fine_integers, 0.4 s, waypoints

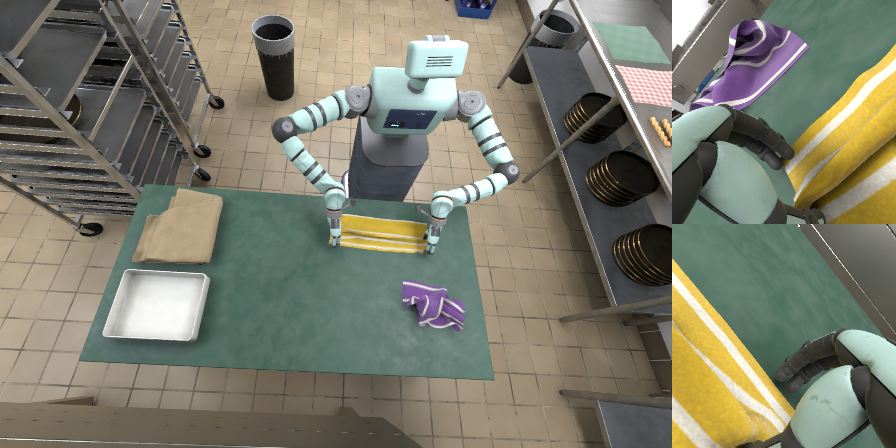R 549 -293 14, 5 0 -100, 100 0 5, 54, tips 13 2 104, 18 69 105, 4 68 105. L 577 80 15, 5 0 -100, -100 7 -5, 45, tips 13 -8 104, 18 -66 105, 3 -67 105. Base. Camera 1022 -376 1147, -43 7 -90, 2 100 7
54860,-29316,1448,21985,21927,573,5426,1269,186,10360,1786,6910,10508,356,6834,10511,57744,8032,1536,-21150,22741,-614,4546,1291,-842,10392,1789,-6589,10494,329,-6707,10491,0,0,0

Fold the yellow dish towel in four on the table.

55505,-29407,1372,21953,21887,637,4565,1281,1072,10378,1789,6937,10523,365,6837,10486,58222,7979,1479,-21141,22741,-613,4612,1278,-969,10459,1776,-6813,10575,330,-6910,10566,-6,27,6
